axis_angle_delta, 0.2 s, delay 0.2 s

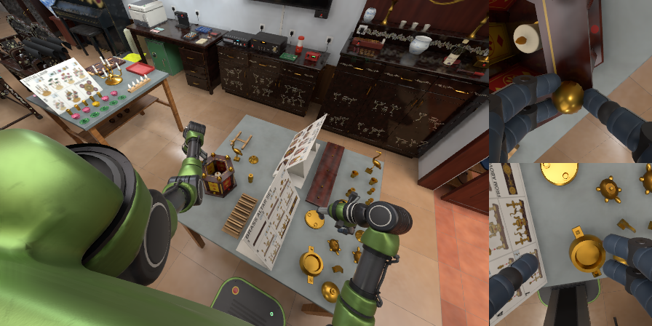R 464 -126 1146, 17 -2 -99, -9 -100 1, 53, tips 0 -36 145, 12 35 146, -12 34 146. L 551 551 983, 11 -19 -98, -52 83 -22, 17, tips 0 17 145, 12 -16 147, -12 -16 147. Base. Head 28 53. Camera 100 38 1820, 53 28 -80, 47 -88 0

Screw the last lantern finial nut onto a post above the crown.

right position: 0.0 -0.1 0.0; gripper: 5.3; index: 0.0 0.0 0.0; middle: 0.0 0.0 0.0
left position: 0.2 -0.1 0.1; rotation: 0.01 -0.02 -1.00 58.2; gripper: 0.1; thumb: 0.0 -1.0 -0.3; index: 0.0 0.8 -0.3; middle: 0.0 0.7 -0.3
base: 0.0 0.0 0.0
